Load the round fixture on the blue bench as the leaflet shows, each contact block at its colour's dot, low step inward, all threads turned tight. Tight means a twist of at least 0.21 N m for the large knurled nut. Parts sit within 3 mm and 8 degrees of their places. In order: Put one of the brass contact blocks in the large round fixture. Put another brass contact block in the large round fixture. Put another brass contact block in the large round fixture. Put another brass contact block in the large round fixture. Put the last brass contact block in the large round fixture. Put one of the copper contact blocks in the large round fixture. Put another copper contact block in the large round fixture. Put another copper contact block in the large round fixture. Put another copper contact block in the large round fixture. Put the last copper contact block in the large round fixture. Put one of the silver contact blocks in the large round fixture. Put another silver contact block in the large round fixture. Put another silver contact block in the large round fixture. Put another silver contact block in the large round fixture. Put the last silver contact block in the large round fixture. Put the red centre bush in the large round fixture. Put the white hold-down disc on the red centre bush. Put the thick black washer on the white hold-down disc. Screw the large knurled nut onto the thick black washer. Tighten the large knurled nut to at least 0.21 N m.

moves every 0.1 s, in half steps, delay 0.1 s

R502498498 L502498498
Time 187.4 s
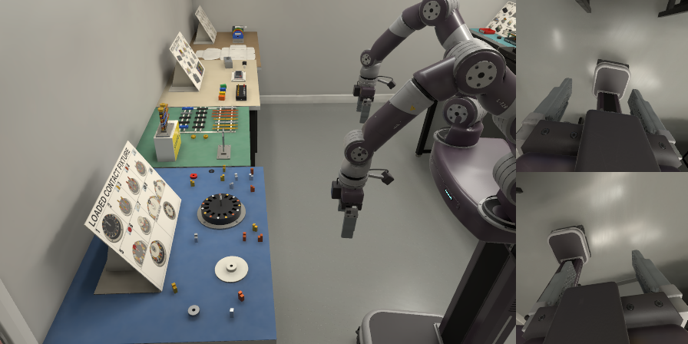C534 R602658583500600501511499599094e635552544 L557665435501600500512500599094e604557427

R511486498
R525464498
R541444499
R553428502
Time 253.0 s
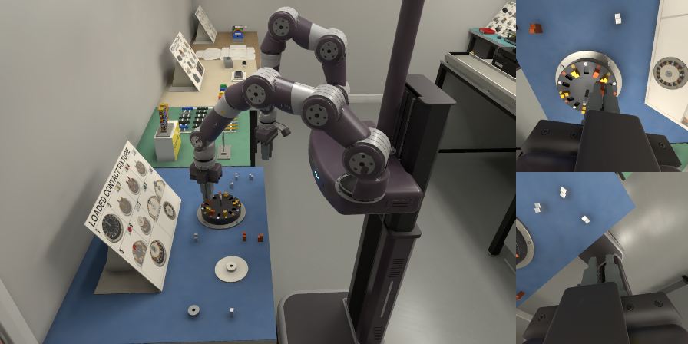C534 R508691558500600500548500587014e521565554 L457693501500600499403501524007e503589479

L488534536
L496532511502498501500
L500518500
hold
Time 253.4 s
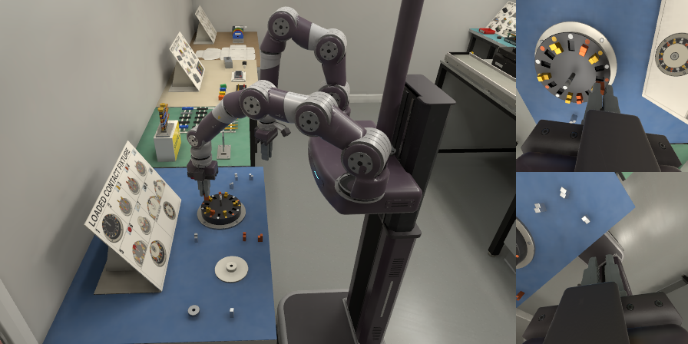C534 R508691559500600500548500587014e521565554 L454700510501600500402501519007e501599484

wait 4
L503498497
hold
hold
hold
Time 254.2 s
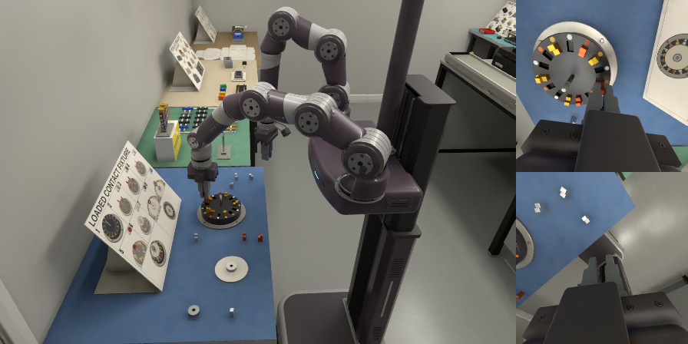C534 R508691558500600500548500587014e521565554 L454701510500600500402500519007e501599484

L501502498
L501506496
L503508497
L503508499
L503506499
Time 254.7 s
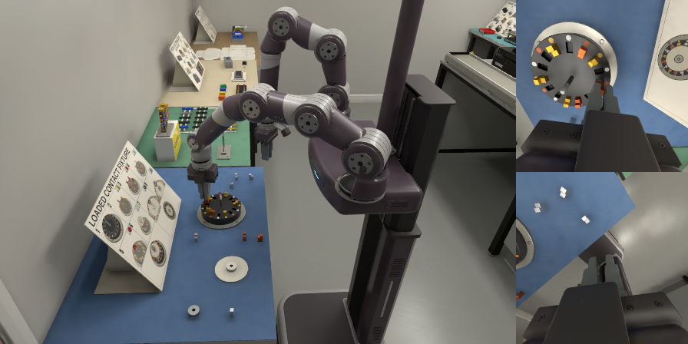C534 R508691559500600500548500587014e521565554 L454702510501600500402501519007e500600484

L503504499
L503506499
L501508498
L501508498
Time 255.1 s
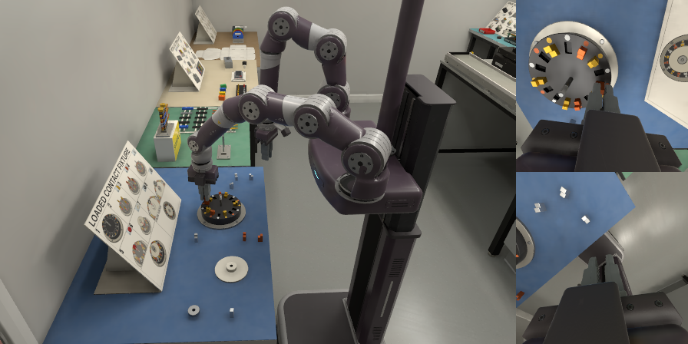C534 R508691559500600500548500587014e521565554 L454704510500600500402500519007e500602484

L501508498
L503506497
L503502497
hold
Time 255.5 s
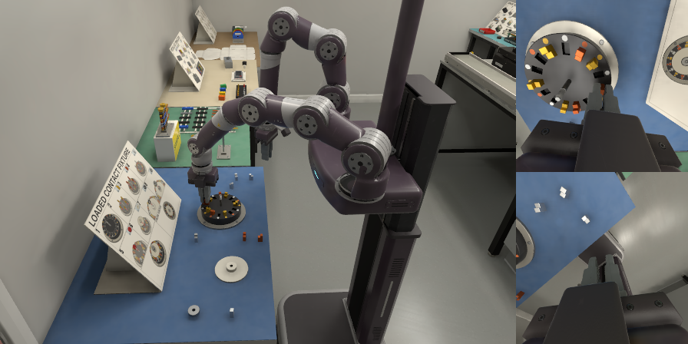C534 R508691559500600500548500587014e521565554 L453706510500600500402500519007e500604485

hold
L503498499500500500510
L503498499499500502507
hold
L501498498500500500500
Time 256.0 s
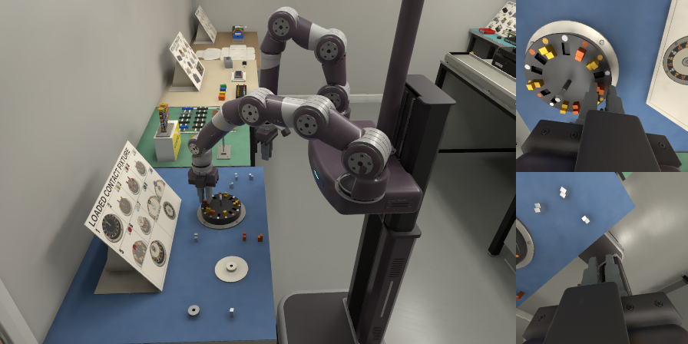C534 R508691558500600500548500587014e521565554 L454706510500600500402500519016e500604485

L501488498500500500512
L503468497
L511448491500498500500
L526436479500494500500
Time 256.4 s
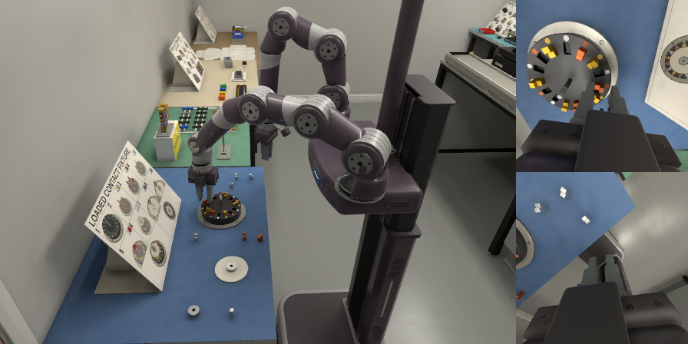C534 R508691559500600500548500587014e521565554 L453703510500600500402500519026e501601484

L549444462500492500500
L572466445501490498500
L589488432501488498500
L595502427501488498500
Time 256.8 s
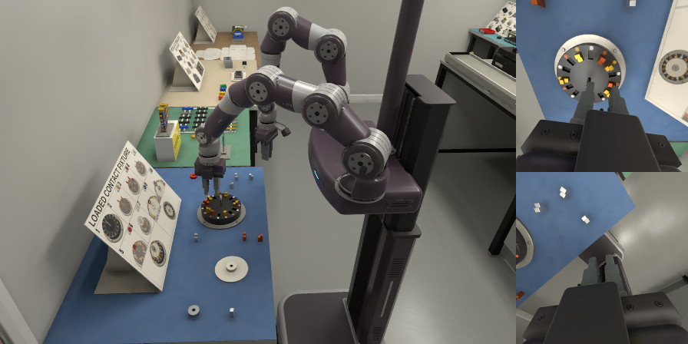C534 R508691559500600500548500587014e521565554 L463693503499600500401499514026e506585480

L595510427499488497500
L595516427499486497500
L595520427498486499500
Re502500501 L595524429498488499500e507486479
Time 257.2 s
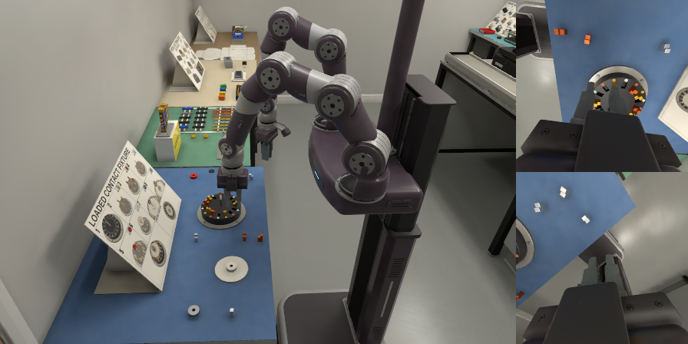C534 R508691558500600500548500587014e521565554 L482695488500600501400500504026e512576474

L586530435499490497500
L570534446499492497500
L549536462500494500500
L526530481e495526496
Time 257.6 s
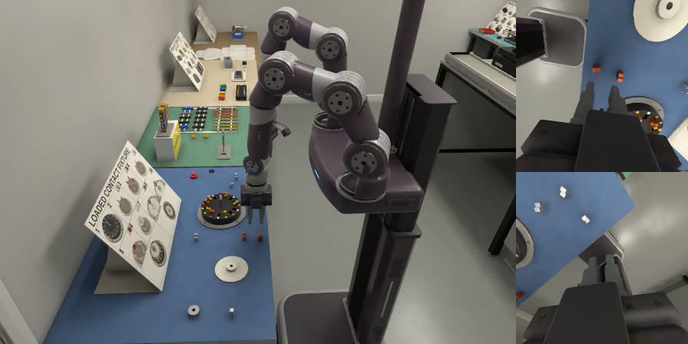C534 R508691558500600500548500587014e521565554 L500701475500600500400500497026e513575469

L508522494e496522501
Re495500502 Le503510499
hold
hold
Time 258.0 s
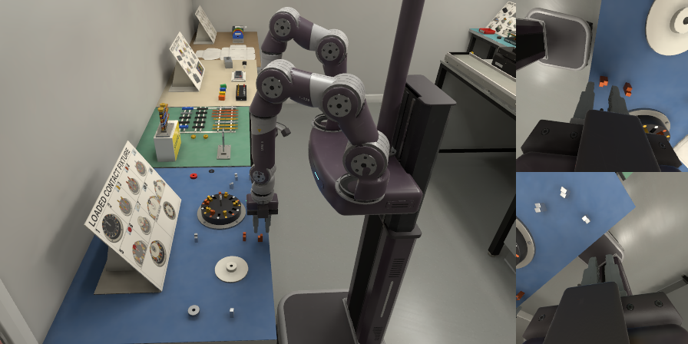C534 R508691558500600500548500587014e521565554 L503706472499600500400499495026e512579469

hold
L504512499
L505524498
Re498500499 L503526497e498526499
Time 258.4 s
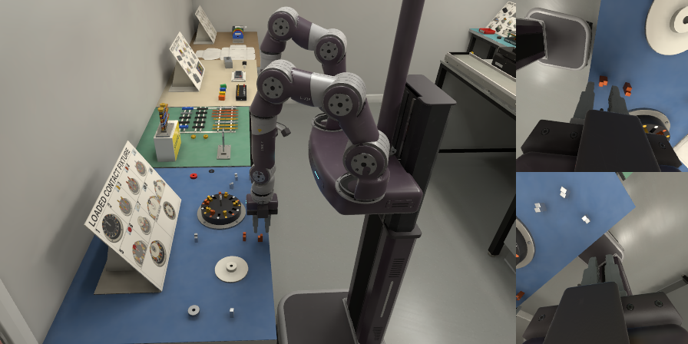C534 R508691558500600500548500587014e521565554 L503707472500600500400500495026e512580469

Re496500499 L501520498500500500500e505522498
L503514499e502516501
L503508499
hold
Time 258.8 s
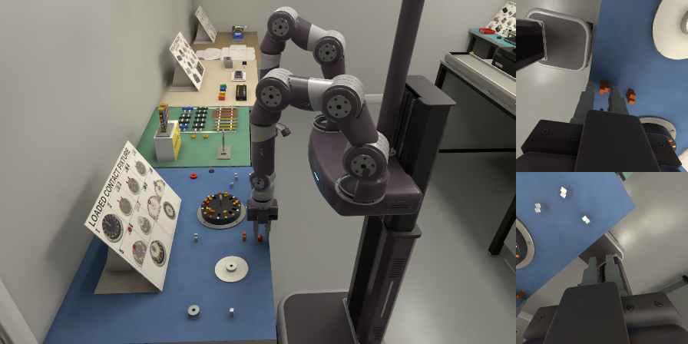C534 R508691558500600500548500587014e521565554 L503712472500600500400500495026e511585469

hold
L502500501500500500474
hold
hold
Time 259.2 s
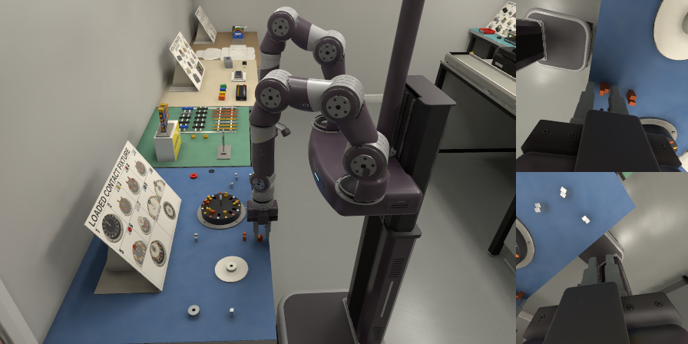C534 R508691558500600500548500587014e520565554 L503713472500600500400500495015e511586469

hold
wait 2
L490482509500506500500
L474464525500518500500
L452452547500544500500
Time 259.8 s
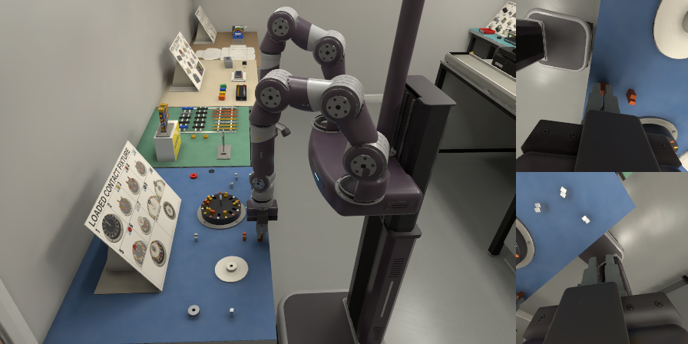C534 R508691558500600500548500587014e521565554 L502712473500600500400500497007e511585469

L433450566500570500500
L423450575500584500500
L426456574500582500500
L435470564500568500500
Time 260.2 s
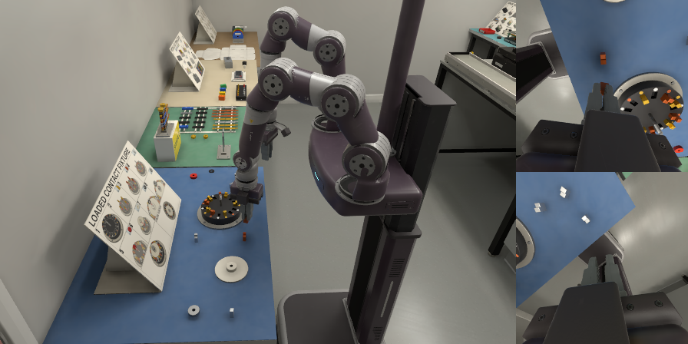C534 R508691558500600500548500587014e521565554 L489701486500600500409500541007e513580474

L449488550502548501500
L469508529502526501500
L488522511501510503500
L497518501
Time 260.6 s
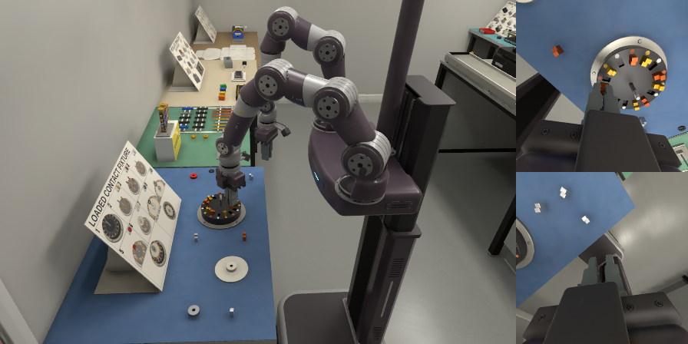C534 R508691559500600500548500587014e521565554 L477699497501600500431501572007e511583479

hold
hold
hold
L503500497
L503504499
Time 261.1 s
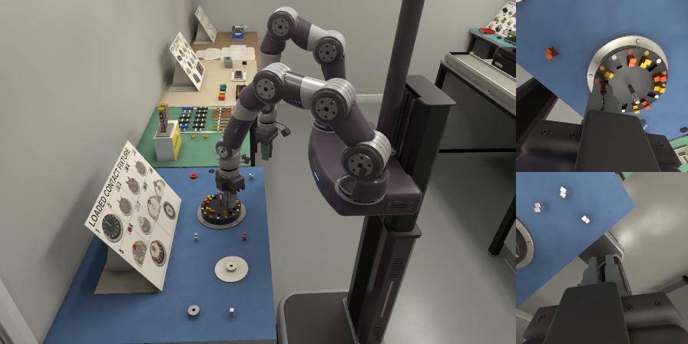C534 R508691558500600500548500587014e521565555 L477701497500600500432500573007e510585479

L503506499
L503508499
L503506499
L503506499
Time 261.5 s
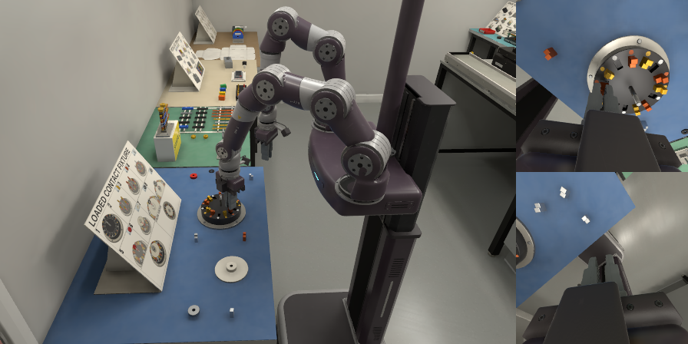C534 R508691558500600500548500587014e521565555 L477703497500600500432500573007e509586480

L503506499
L503508497
L501510496
L501510498
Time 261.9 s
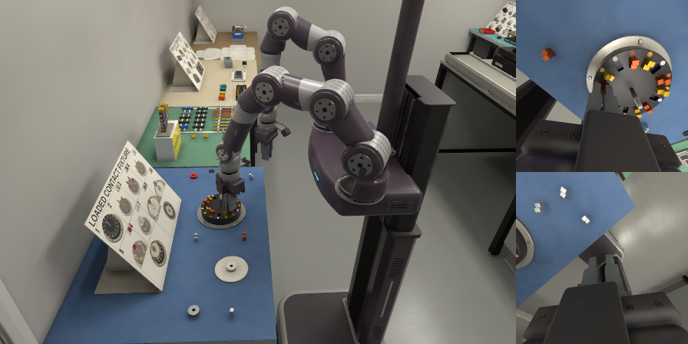C534 R508691558500600500548500587014e521565555 L477704497500600500432500573007e509587480

L503506499
hold
hold
hold
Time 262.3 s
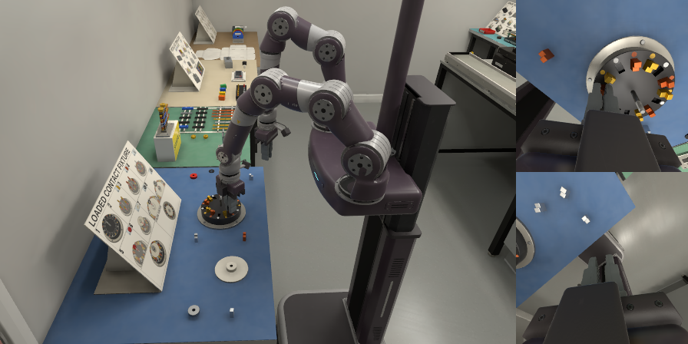C534 R508691558500600500548500587014e521565555 L477706497500600500432500573007e508589480

L503498499500500500510
L503500499500500500507
hold
L501498498
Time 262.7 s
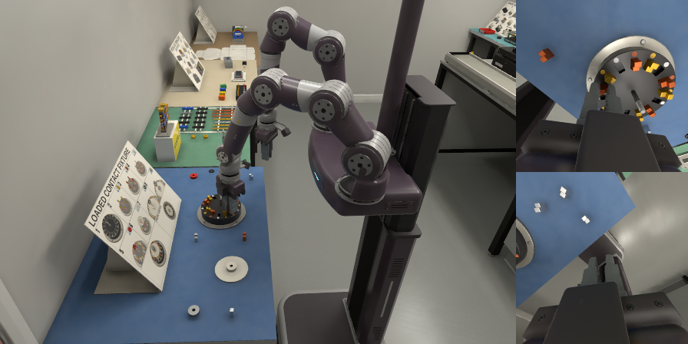C534 R508691558500600500548500587014e521565555 L477706497500600500432500573014e508589480

L501488496500502500500
L505474493500504500500
L514468479500518500512
L525476458500540500500
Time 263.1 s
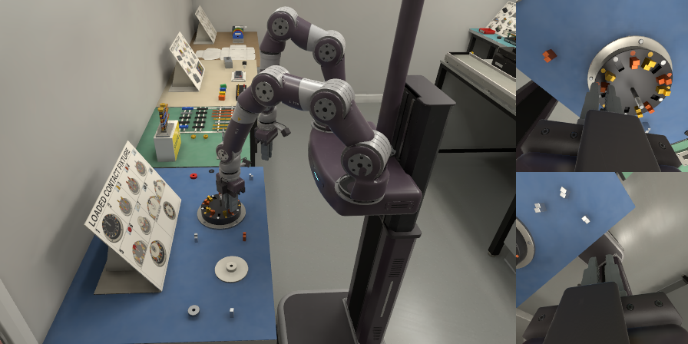C534 R508691559500600500548500587014e521565555 L477703496500600500434500575014e509587480

L531490441500560500500
L536500432498572499500
L536508432498574499500
L536514434498568499500
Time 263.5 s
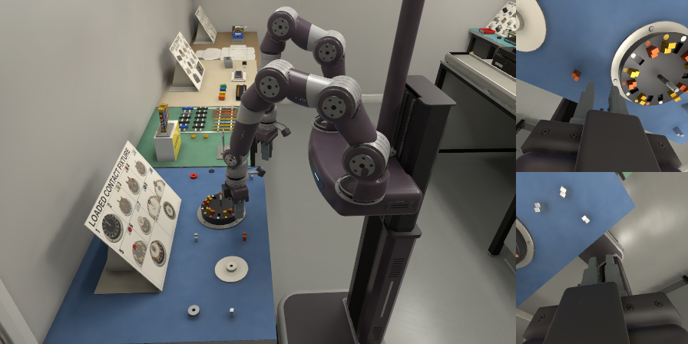C534 R508691558500600500548500587014e520565555 L484701484500600500474500597026e511581473

L529518447498552499500
L519518469500528500500
L512514485500512500500
L504506495
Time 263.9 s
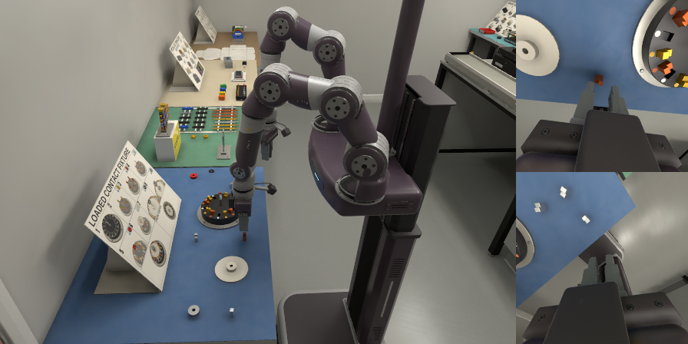C534 R508691558500600500548500587014e520565555 L489705475500600501505499600026e510581468

hold
hold
hold
L503512499
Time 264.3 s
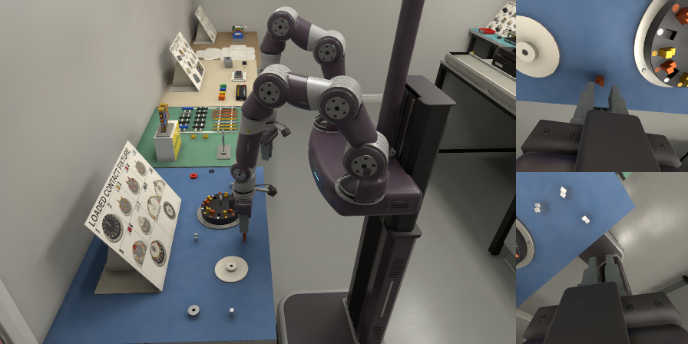C534 R508691558500600500548500587014e521565555 L489706475500600500506500600026e510582467

L503524499
L503526499
L501520498
L503516499
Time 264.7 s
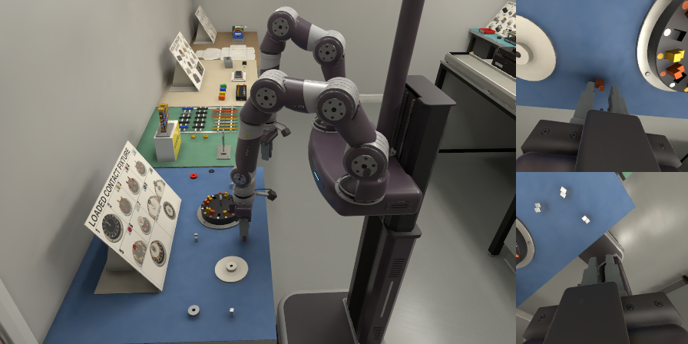C534 R508691558500600500548500587014e521565554 L489711475500600500506500600026e508586468

L503510499
hold
hold
L500498500500500500474
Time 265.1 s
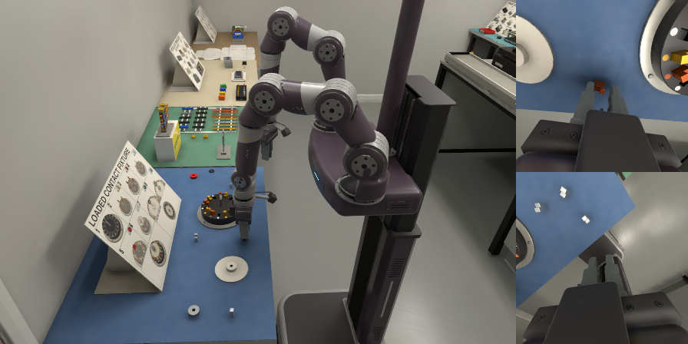C534 R508691558500600500548500587014e521565554 L489713475500600500506500600026e507588468

hold
hold
L503500499
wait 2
L501478504500504500500
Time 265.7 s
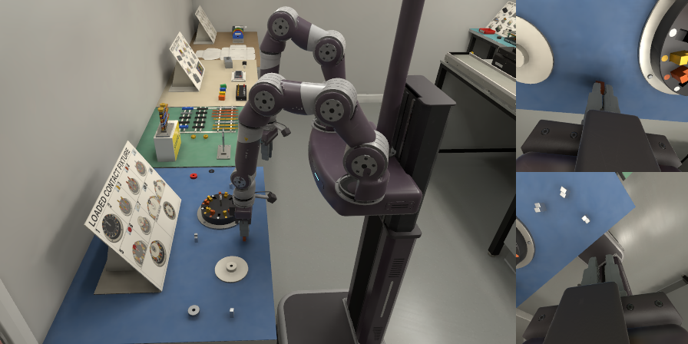C534 R508691558500600500548500587014e521565555 L489713475500600500506500600007e507588468

L499456516500514500500
L491444550500540500500
L483440581500564500500
L478444598500578500500
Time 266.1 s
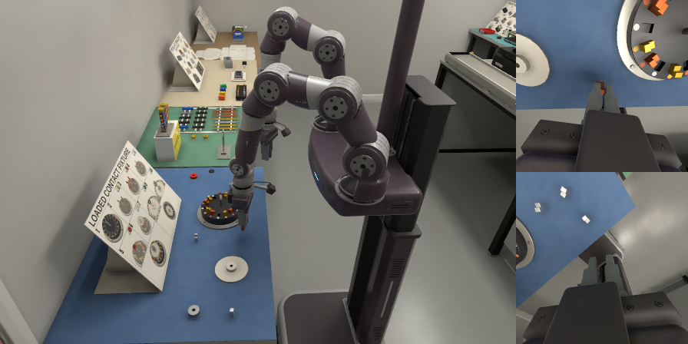C534 R508691558500600500548500587014e521565555 L487704482500600500526500596007e510582471

L477452604500584500500
L477462602500582500500
L479474597500576500500
L484500577502560501500
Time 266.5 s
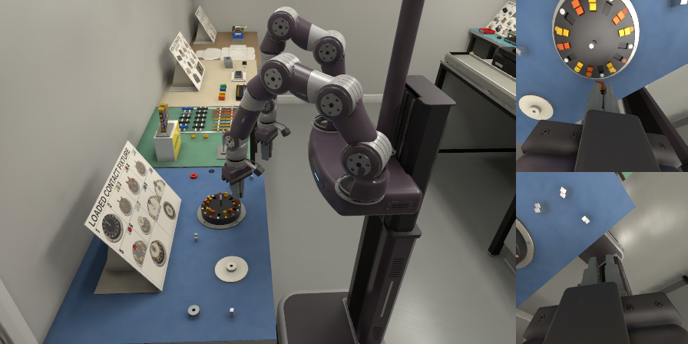C534 R508691559500600500548500587014e521565554 L482694504500600499576501565007e515579481

L488524553502542501500
L493534525502522501500
L499530508502508501500
L503518499
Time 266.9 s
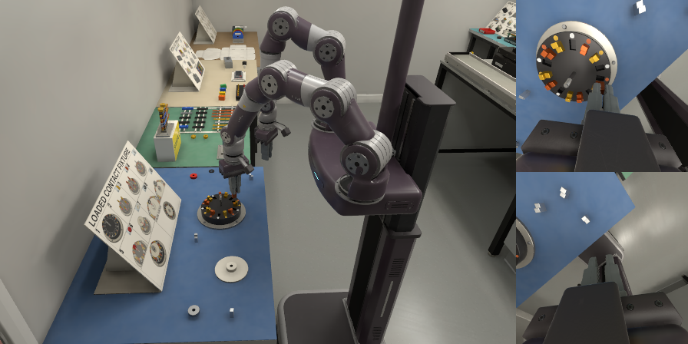C534 R508691559500600500548500587014e521565554 L480699513500600499590500543007e514586488

hold
hold
hold
hold
L501502498
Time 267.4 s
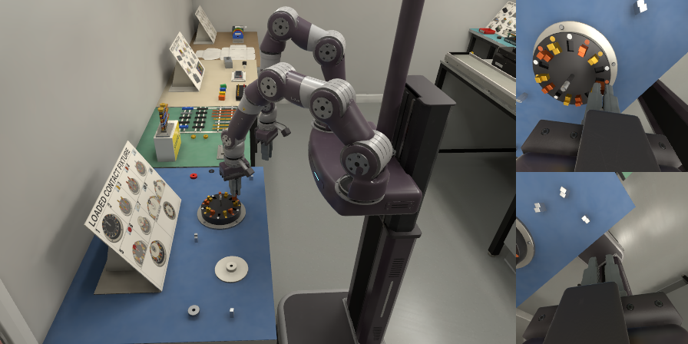C534 R508691559500600500548500587014e521565554 L480701513500600500591500542007e513587488

L501506498
L503508499
L503508499
L503506499
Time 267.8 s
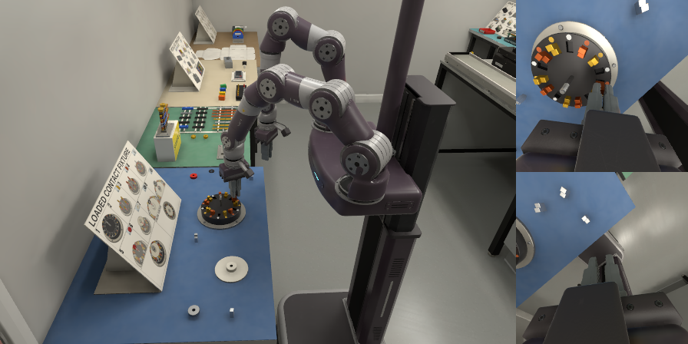C534 R508691558500600500548500587014e521565554 L480703513500600500590500543007e513588489

L503506499
L503506499
L503508499
L503510499
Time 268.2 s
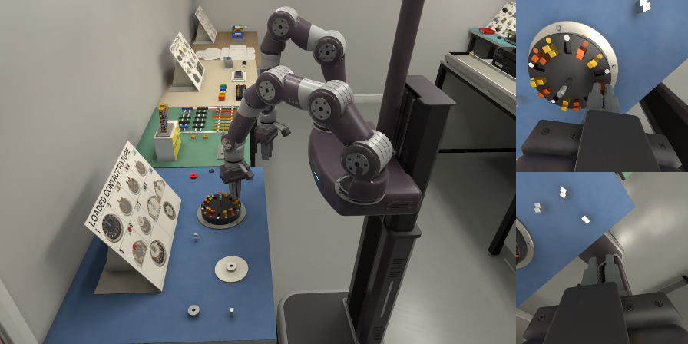C534 R508691559500600500548500587014e521565554 L480704514500600500591500543007e512590489

L501510498
hold
hold
hold
L503500499500500500510
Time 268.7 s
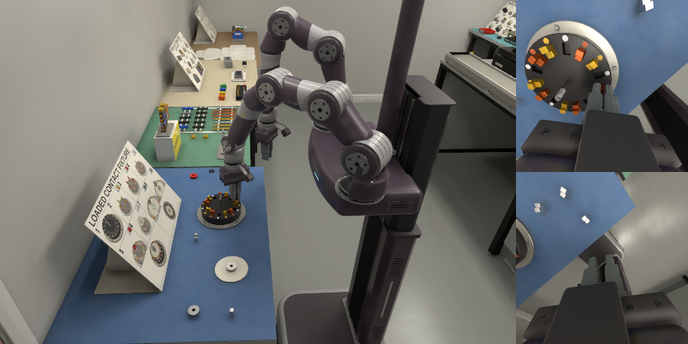C534 R508691559500600500548500587014e521565554 L480706513500600500590500543007e512591489

L503500499500500500507
hold
hold
R494500500500496500512 L504488495
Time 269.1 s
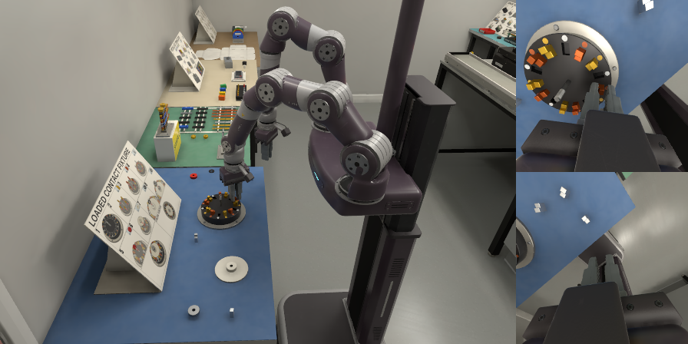C534 R508691559500600500548500587014e521565554 L480706514500600500591500543014e512592490

R476506502500488500500 L506472487
R453512503500474500500 L518462466
R428520505500452500500 L532460437
R415526506500436500500 L545466412
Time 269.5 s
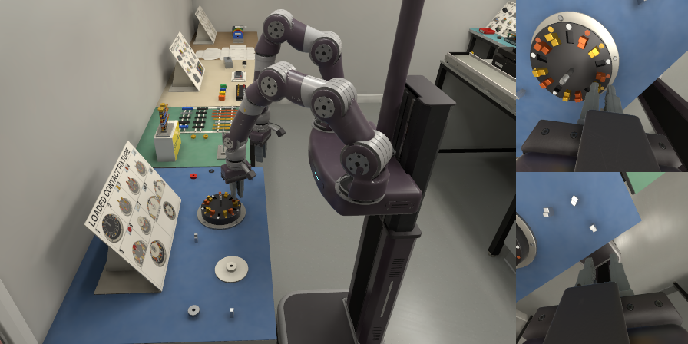C534 R500693559501600500535500594026e517567555 L483701509500600500591500542014e513586487

R413530508499428502500 L552472399
R419534508499432502500 L556476394
R434536507499444502500 L556478394
R454534505499462502500 L558480395
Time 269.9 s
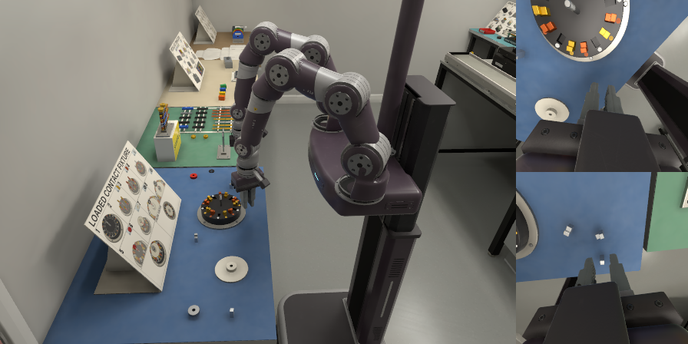C534 R482701561501600500486500599026e506576556 L493695488500600501590500543014e518575476

R473526503501480503500 L558482395
R489516500 L556484393
R499506497 L556484393
R503500499 L554486400
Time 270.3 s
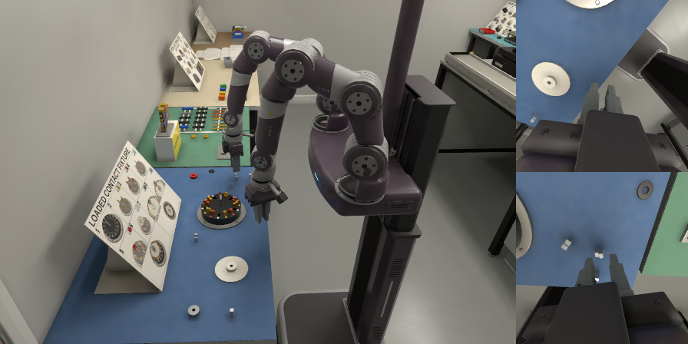C534 R477706562501600500473500596026e501583556 L504691466500600501591500542014e522567462

L547490413
L536498434
Re498500499 L523506457e507506473
L512508477e500508487
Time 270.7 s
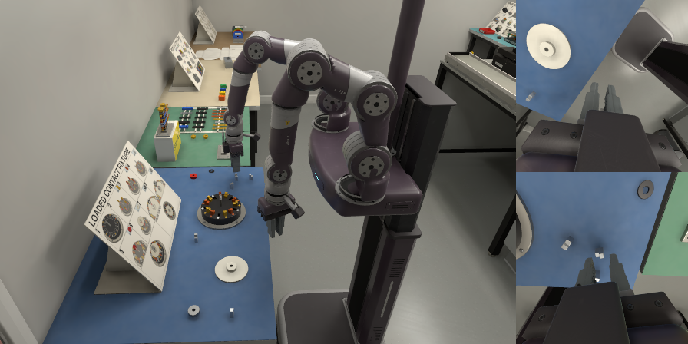C534 R477706562500600500473500596026e501583556 L513690450500600501590500543014e527564450

L508506490e495506496
Le496502501
hold
hold
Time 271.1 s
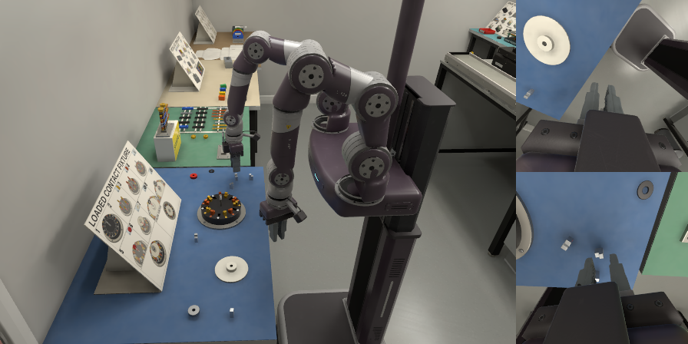C534 R477706562500600500473500596026e501583556 L514691448500600500591500543014e527565448

hold
hold
R501498496
hold
hold
